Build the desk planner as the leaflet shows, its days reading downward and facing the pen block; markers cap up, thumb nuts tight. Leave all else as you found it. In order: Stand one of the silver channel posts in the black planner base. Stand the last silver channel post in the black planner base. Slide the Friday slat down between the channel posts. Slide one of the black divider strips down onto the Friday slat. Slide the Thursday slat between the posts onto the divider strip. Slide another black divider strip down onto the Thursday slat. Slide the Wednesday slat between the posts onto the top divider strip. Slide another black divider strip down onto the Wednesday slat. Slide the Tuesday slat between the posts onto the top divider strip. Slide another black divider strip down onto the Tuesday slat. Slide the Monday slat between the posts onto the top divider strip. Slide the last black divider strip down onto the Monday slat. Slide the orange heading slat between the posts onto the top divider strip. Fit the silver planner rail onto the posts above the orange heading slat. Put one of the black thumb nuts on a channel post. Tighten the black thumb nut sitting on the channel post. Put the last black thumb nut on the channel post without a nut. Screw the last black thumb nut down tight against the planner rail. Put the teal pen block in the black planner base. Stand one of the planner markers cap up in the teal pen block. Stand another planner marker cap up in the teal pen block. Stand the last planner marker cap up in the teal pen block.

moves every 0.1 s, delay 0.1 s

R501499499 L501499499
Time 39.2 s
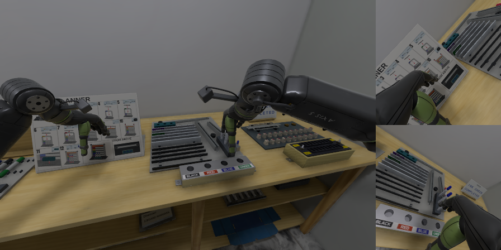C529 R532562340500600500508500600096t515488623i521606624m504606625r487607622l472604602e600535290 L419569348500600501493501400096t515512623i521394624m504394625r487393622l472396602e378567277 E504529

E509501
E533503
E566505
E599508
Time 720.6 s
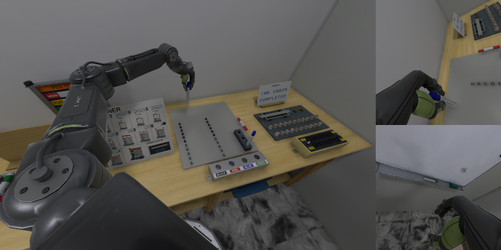C548 R697560227500600498593499464046t515516624i524577626m507577626r490540566l478539560e626547189 L498599411500600499434500425007t515466624i523443626m506444626r490457556l478459551e429553339 E534548

L485496507
L494497502
hold
L500499499
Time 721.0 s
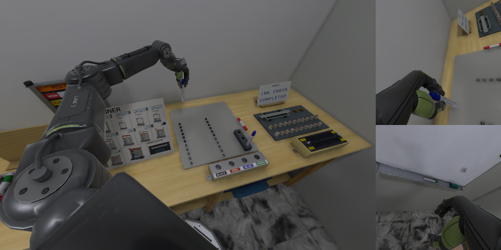C548 R697560228500600498593499464046t515516624i524577626m507577626r490540566l478539560e626547189 L493598414500600499435500424007t515466624i523443626m506444626r490457556l478459551e427553339 E534548

hold
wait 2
L500499498
hold
hold
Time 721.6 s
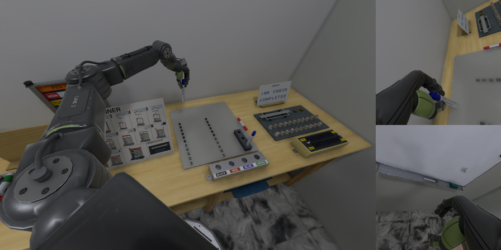C548 R697560227500600498593499464046t515516624i524577626m507577626r490540566l478539560e626547189 L493598414500600499435500424007t515466624i523443626m506444626r490457556l478459551e427553339 E534548

hold
B498502501
B493507502
B485514505
L495499499 B477522508
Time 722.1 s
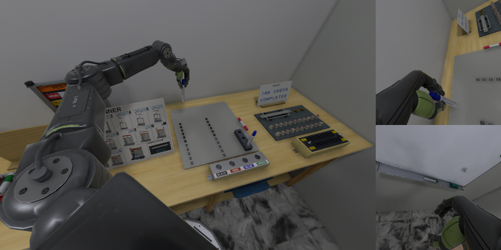C548 R697561227500600498593500464046t515516624i524577626m507577626r490540566l478539560e624547189 L493598414500600499435499424007t515466624i523443626m506444626r490457556l478459551e426553338 E534548

B469528510
B463534512
B458539514
B455542515
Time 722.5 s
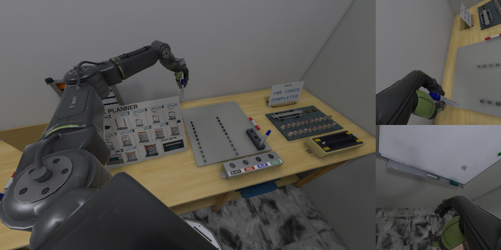C548 R696560227500600498593499464046t515516624i524577626m507577626r490540566l478539560e624547188 L492598413500600499435499424007t515466624i523443626m506444626r490457556l478459551e425553338 E534548

B452544515
B451544516
B452544516
B454542516
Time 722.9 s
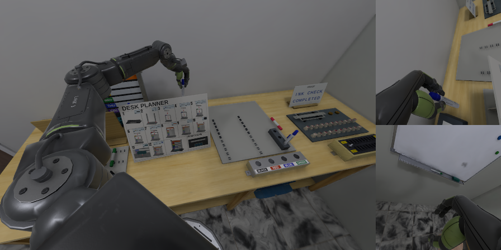C548 R697560227500600498593499464046t515516624i524577626m507577626r490540566l478539560e626547188 L493598414500600499435499424007t515466624i523443626m506444626r490457556l478459551e427553338 E534548

B457539514
B462535513
B467531511
B475524508
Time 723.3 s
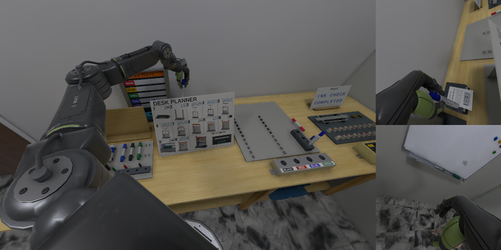C548 R697559228500600498593499464046t515516624i524577626m507577626r490540566l478539560e627547189 L494598414500600499435500424007t515466624i523443626m506444626r490457556l478459551e429553339 E534548

B482517506
B490509504
hold
hold
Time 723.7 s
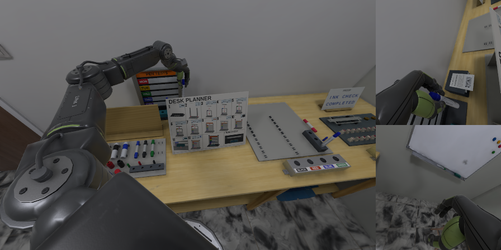C548 R698559228500600498593499464046t515516624i524577626m507577626r490540566l478539560e627547189 L494598414500600499435500424007t515466624i523443626m506444626r490457556l478459551e430553339 E534548

hold
hold
hold
hold
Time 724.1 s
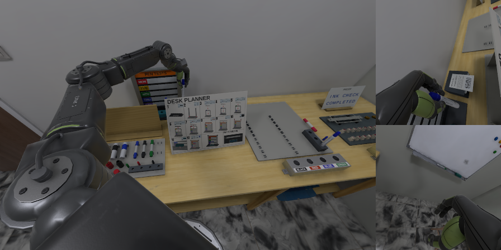C548 R697561228500600498593499464046t515516624i524577626m507577626r490540566l478539560e625547189 L493598414500600499435499424007t515466624i523443626m506444626r490457556l478459551e427553338 E534548

hold
hold
hold
L499492495t499491497i499506498
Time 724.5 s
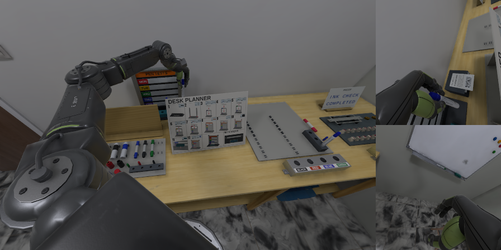C548 R697560227500600498593499464046t515516624i524577626m507577626r490540566l478539560e626547189 L493598414500600499435500424007t515466624i523443626m506444626r490457556l478459551e428553339 E534548

L498483488
R498498498 L497472481501499500500
L497464475501498500500
L498457470500498499500
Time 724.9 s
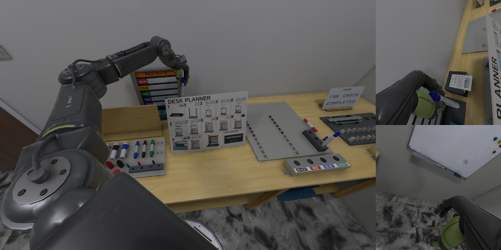C548 R697560227500600498593499464046t515516624i524577626m507577626r490540566l478539560e625547189 L493591409500600500436500424007t514466624i523443625m506444626r490457556l478459551e423551337 E534548

L497452467500498499500t500488497i499506498m500507497
L492451466501496499500t501487496m500507496
L484453467502494499500t501486496i499507497
L470461472503491498500
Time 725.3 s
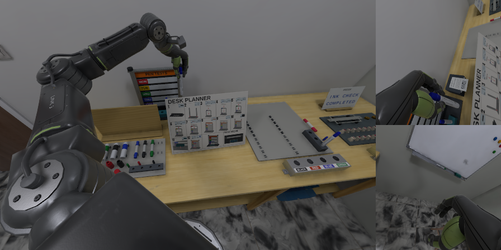C548 R697560227500600498593499464046t515516624i524577626m507577626r490540566l478539560e626547189 L491572396501600502439502421007t514466624i524444625m506444626r490457556l478459551e416546333 E534548

L456471478505488497500
L445486487506485497500
L443501496506484497500
L453521507505486497500
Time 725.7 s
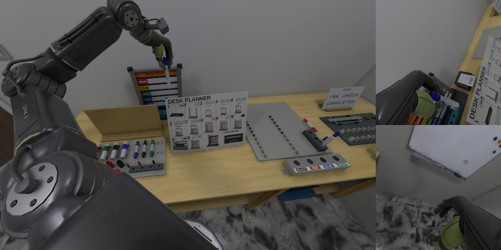C548 R697560228500600498593499464046t515516624i524577626m507577626r490540566l478539560e626547189 L474560387504599510454511412007t514466624i524444625m506444625r490457556l478459551e402547323 E534548

L466538516503490498500
L481548522502494499500
L492552524
L497553524501499500500
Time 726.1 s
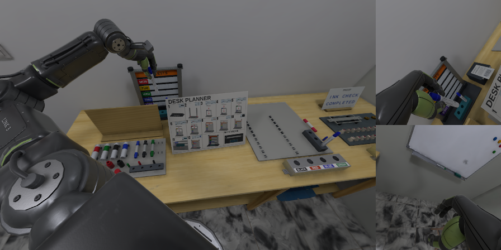C548 R697560228500600498593499464046t515516624i524577626m507577626r490540566l478539560e626547190 L459574393506599516469517406007t514466624i524444625m506444625r490457556l478459551e394551313 E534548

L498553524501499500500
L498554524501498500500
L498553524
Re499500501 L498548522501499499500t502486496e515504516
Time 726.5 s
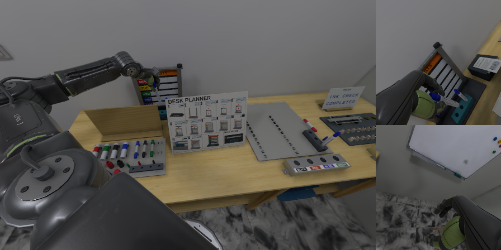C548 R697560228500600498593499464046t515516624i524577626m507577626r490540566l478539560e626547189 L458598404505598517472518406007t514466624i524444625m506444625r490457556l478459551e396552316 E534548

L499541519e514503516
L500529515502499500500
L500520509
L499509504t502488496i498506498m500507497l500499500
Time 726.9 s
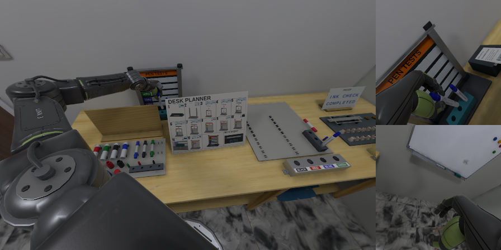C548 R697560228500600498593499464046t515516624i524577626m507577626r490540566l478539560e626547189 L458616413505598518473519406007t514466624i524444625m506444625r490457556l478459551e402554322 E534548

Lt502490497i498505498m500505498
hold
L500499499t501490497
L499500499
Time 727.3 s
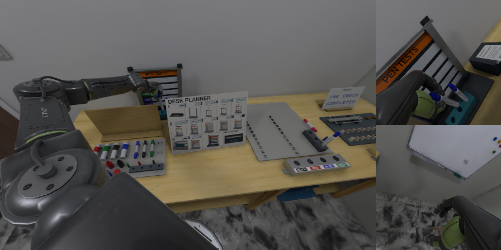C548 R697560228500600498593499464046t515516624i524577626m507577626r490540566l478539560e626547189 L457619414505598518473519406007t515466625i524443625m507444626r490457556l478458551e403555323 E534548

L498502497503500499500
L496505494505500499500
L495507492507500499500
L496508492507501498500
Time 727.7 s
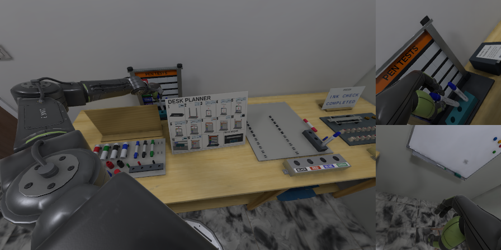C548 R697560228500600498593499464046t515516624i524577626m507577626r490540566l478539560e626547189 L457620413506597522473523406007t515466624i523443625m507444626r490457556l478458551e402555322 E534548

L496508493506501498500
L498507495504500499500
L499504496502500500500
L499503497
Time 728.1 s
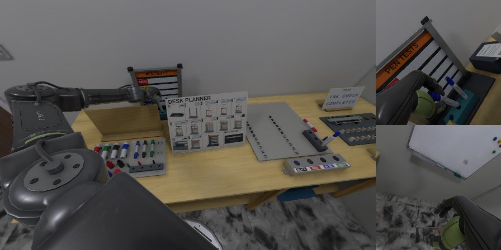C548 R697560228500600498593499464046t515516624i524577626m507577626r490540566l478539560e626547189 L456624411508595530473531409007t515466624i523443625m507444626r490457556l478458551e400556320 E534548

L498501496
L498500496
L499499499498500501500
L500499502495500501500
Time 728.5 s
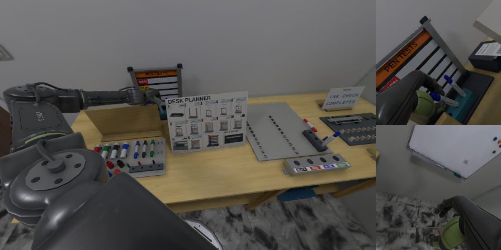C548 R697560228500600498593499464046t515516624i524577626m507577626r490540566l478539560e626547189 L455625409508595531473532409007t515466624i523443625m507444626r490457556l478458551e399556319 E534548

L501499505494500502500
L502498506493500502500
L502499507492500502500
L502499507492500502500
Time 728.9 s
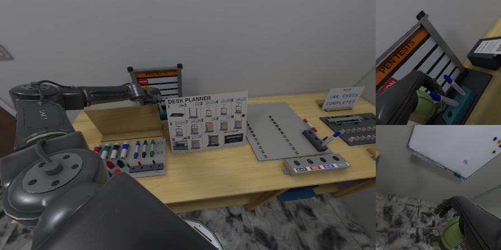C548 R697560228500600498593499464046t515516624i524577626m507577626r490540566l478539560e626547189 L456625411505597523472523407007t515466625i523443625m507444626r490457556l478458551e402556322 E534548

L502499507493500503500
L502499507493500503500
L502500507493500502500
L502501507493500502500
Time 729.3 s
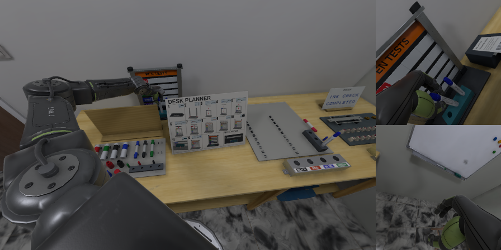C548 R697560228500600498593499464046t515516624i524577626m507577626r490540566l478539560e626547189 L456625414501599511472511405007t515466625i523443625m507444626r490457556l478458551e407556326 E534548

L502502507494500502500
L502502505495500501500
L501500502
L500499500
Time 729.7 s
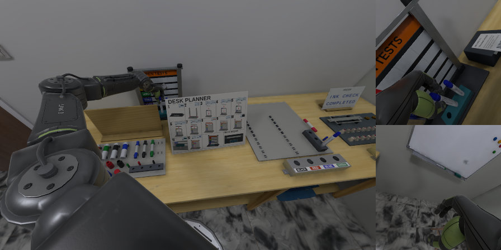C548 R697560228500600498593499464046t515516624i524577626m507577626r490540566l478539560e626547189 L457627417499600502471501404007t515466625i523443625m507444626r490457556l478458551e412557330 E534548

hold
L499499499500500500500
hold
Lt500490497i499505499
hold
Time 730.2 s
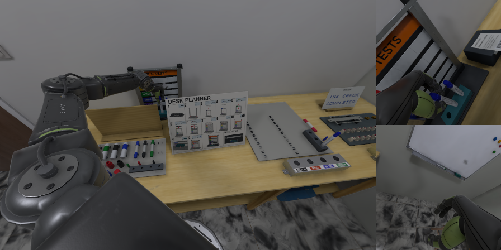C548 R697560227500600498593499464046t515516624i524577626m507577626r490540566l478539560e626547189 L458627417499600501471501404007t515466625i523443625m507444626r490457556l478458551e413557331 E534548

L499502500
L499506500
L499508499
L499508499
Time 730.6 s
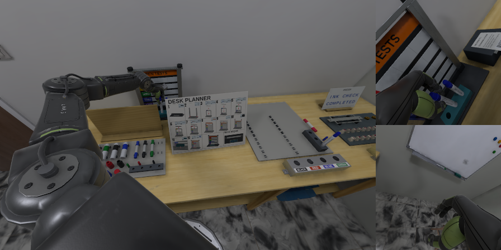C548 R697560228500600498593499464046t515516624i524577626m507577626r490540566l478539560e626547189 L458628418499600501471501404007t515466624i524443626m507444626r490457556l478458551e413557331 E534548

L499507499
L500504499
L500502499
hold
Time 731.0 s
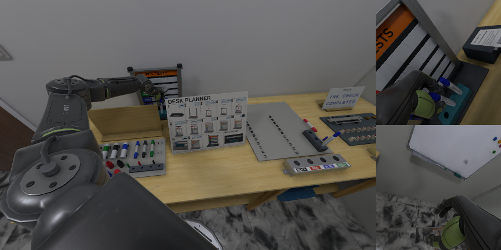C548 R697560228500600498593499464046t515516624i524577626m507577626r490540566l478539560e626547189 L457631418499600501471501404007t515466624i524443626m507444626r490457556l478458551e414558331 E534548

Lt500489496i499506497m499506497
Lt500487496m499507497
Lt500490497i499505498m500505498
Lt500497499i500501500m500502499
L499500499t500501500i500499501m500499500
Lt500503500i500497500m500496500
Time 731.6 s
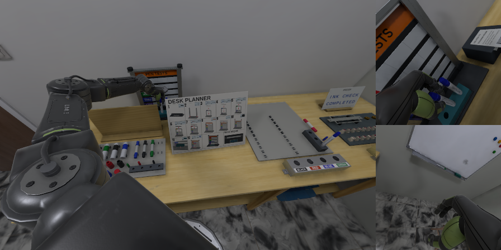C548 R697560228500600498593499464046t515516624i524577626m507577626r490540566l478539560e626547189 L458631418499600501471501404008t515467624i524443625m506444625r490457556l478458551e414558332 E534548

Lt500505500i500495500m500494500
Lt500511500i500487500m500485500r500502503l500502503
Lt500508500i500490500m500489500r500501503l501503505
Lt500504500m500494500r500502507l500501503
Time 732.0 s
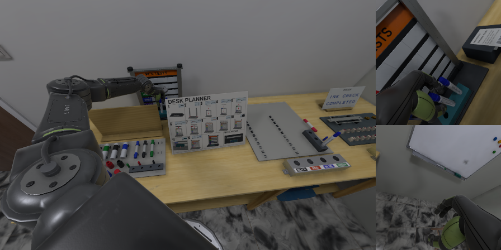C548 R697560228500600498593499464046t515516624i524577626m507577626r490540566l478539560e626547189 L457632417499600501471501404026t515475624i524433626m506433625r490458558l478459552e414558331 E534548

Lr500500504l501501505
Lr500500504
Lr500500502l501501504
Lr500500502
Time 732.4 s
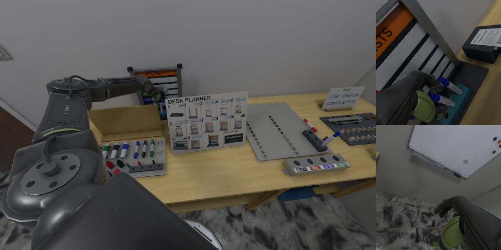C548 R697560227500600498593499464046t515516624i524577626m507577626r490540566l478539560e626547189 L457632417499600501471501404031t515476624i524430625m506430625r490459564l479461558e414558331 E534548

hold
Lr500501501
L499497499r500501501e501496501
L500490499
L500482500
L500475499
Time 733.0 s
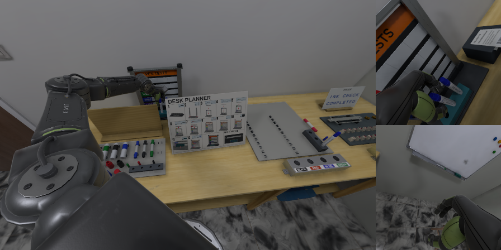C548 R697560227500600498593499464046t515516624i524577626m507577626r490540566l478539560e626547189 L457630417499600501471501404031t515476624i524430625m506430625r490460566l479461559e414557331 E534548

L500471498
L501472490
L503475479
L506475468
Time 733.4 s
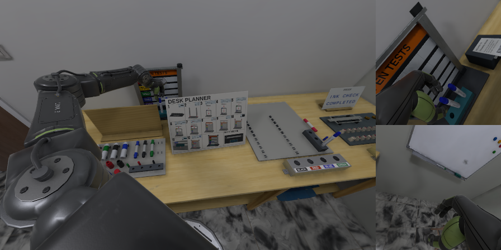C548 R697560227500600498593499464046t515516624i524577626m507577626r490540566l478539560e626547189 L458619416499600501471501404031t515476624i524430625m506430625r490460566l479461559e410554329 E534548

L509472462500501500500
L514461469500503500500
L519450481500504500500
L523446487499504500500
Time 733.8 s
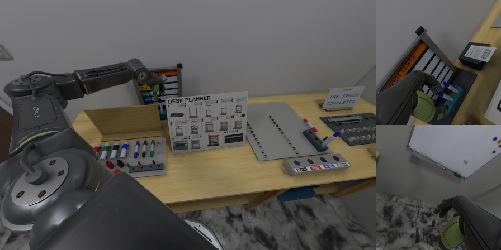C548 R697560228500600498593499464046t515516624i524577626m507577626r490540566l478539560e626547189 L462606402499600502469502405031t515476624i524430625m506430625r490460566l479461559e402552322 E534548

L526446488499505500500
L532452485499507500500e514486511
L539460481499508500500e518485514
L547472477500509500500e521487515
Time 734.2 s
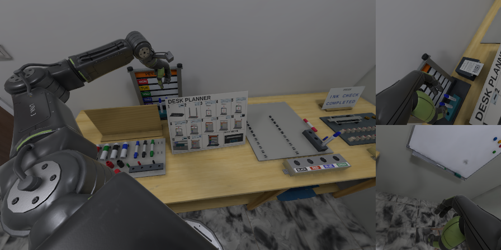C548 R697560228500600498593499464046t515516624i524577626m507577626r490540566l478539560e626547189 L474584396499600501462501408031t515476624i524430625m506430625r490460566l479461559e406547325 E534548

L552485475500510500500
L553494475499511500500
L554498474499511499500
L555500474500511499500
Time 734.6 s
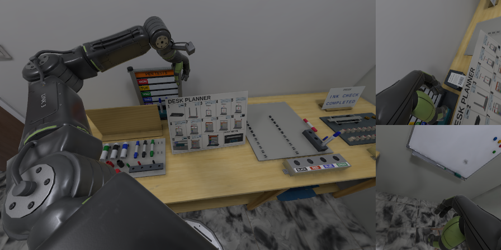C548 R697560228500600498593499464046t515516624i524577626m507577626r490540566l478539560e626547189 L496576386499600501449500414031t515476624i524430625m506430625r490460566l479461559e415543332 E534548

L554499474500511500500e534491515
L554499474499511500500e537490514
L554499474500511499500e540494513
L554500474500511499500e542495511
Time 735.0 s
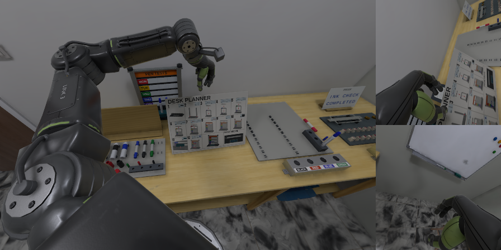C548 R697560228500600498593499464046t515516624i524577626m507577626r490540566l478539560e626547189 L520576375499600501435500424031t515476624i524430625m506430625r490460566l479461559e430539339 E534548

L553502474500511499500e545496509
L552507475500511499500e545500507
L549516476500510499500e542503504
L543528479499509499500
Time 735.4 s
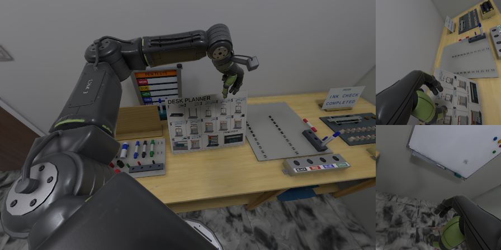C548 R697560227500600498593499464046t515516624i524577626m507577626r490540566l478539560e625547189 L544578364499600501423500436031t515476624i524430625m506430625r490460566l479461559e449538343 E534548

L536539482500507500500
L528547486500506499500
L521552489500505499500
L515550492500503499500
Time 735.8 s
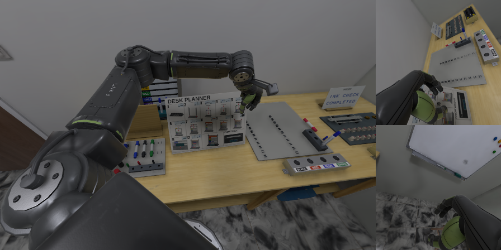C548 R697560228500600498593499464046t515516624i524577626m507577626r490540566l478539560e625547189 L561594356499600500416499446031t515476624i524430625m506430625r490460566l479461559e463544344 E534548

L512544493500503499500e517521498
L509533494
L506521496
L502510498
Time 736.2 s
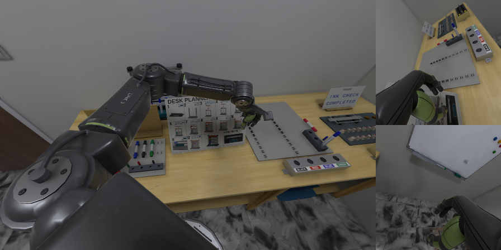C548 R697560227500600498593499464046t515516624i524577626m507577626r490540566l478539560e625547189 L568613352500600500414500449031t515476624i524430625m506430625r490460566l479461559e470554343 E534548

L499502499500501500500
L498498500
hold
hold
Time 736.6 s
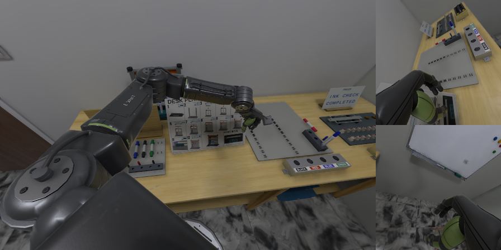C548 R697560227500600498593499464046t515516624i524577626m507577626r490540566l478539560e625547189 L569616352499600500413499450031t515476624i524430625m506430625r490460566l479461559e471556343 E534548

B504496499
B511489496
B520481493
B528473490
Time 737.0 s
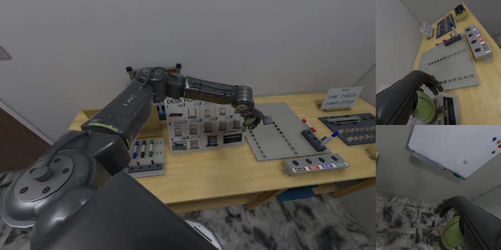C548 R697559228501600498593499464046t515516624i524577626m507577626r490540566l478539560e627547190 L570615353500600500413500450031t515476624i524430625m506430625r490460566l479461559e473556343 E534548

B534466488
B539461487
B542458486
B545455484
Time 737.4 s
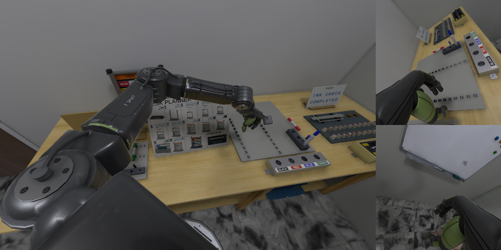C548 R697560228500600498593499464046t515516624i524577626m507577626r490540566l478539560e626547190 L570616352500600500413500450031t515476624i524430625m506430625r490460566l479461559e472556343 E534548

B546454483
B546455484
B544457485
B541459486
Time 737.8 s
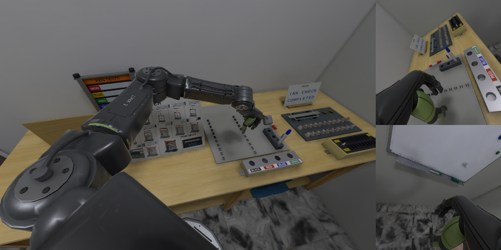C548 R697560227500600498593500464046t515516624i524577626m507577626r490540566l478539560e625547189 L569616352499600500413499450031t515476624i524430625m506430625r490460566l479461559e471556343 E534548

B536463487
B531469489
B524476491
B516484494
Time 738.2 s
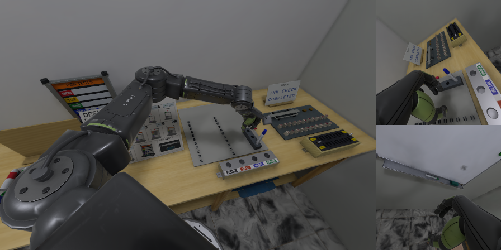C548 R696560227500600498593500464046t515516624i524577626m507577626r490540566l478539560e624547188 L568616352499600500413499450031t515476624i524430625m506430625r490460566l479461559e469555343 E534548

B509491497
hold
hold
hold
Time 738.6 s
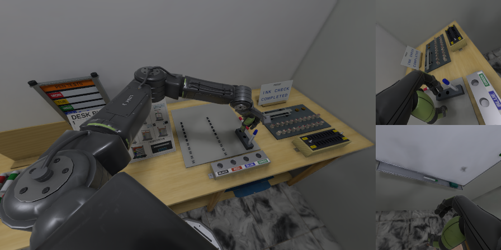C548 R695560227500600498593499464046t515516624i524577626m507577626r490540566l478539560e624547188 L568616352499600500413499450031t515476624i524430625m506430625r490460566l479461559e469555343 E534548

hold
hold
hold
hold
